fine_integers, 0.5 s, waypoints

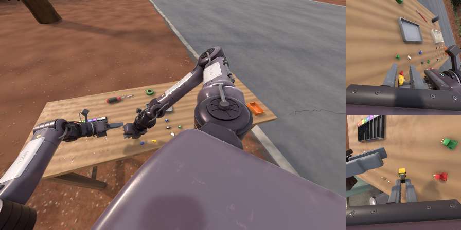R 465 -201 856, 57 35 -74, -43 -64 -63, 10. L 524 -221 899, -31 -78 -55, -70 -20 68, 27. Camera 93 -68 1445, 30 -53 -79, -87 -50 0
46497,-20149,85557,-23554,8476,-5973,955,52387,-22059,89871,18961,-10288,1371,2689

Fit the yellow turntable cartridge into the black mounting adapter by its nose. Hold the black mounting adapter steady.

45812,-25363,86843,-21360,14190,-3662,0,53325,-21149,90790,18963,-10284,1374,2689
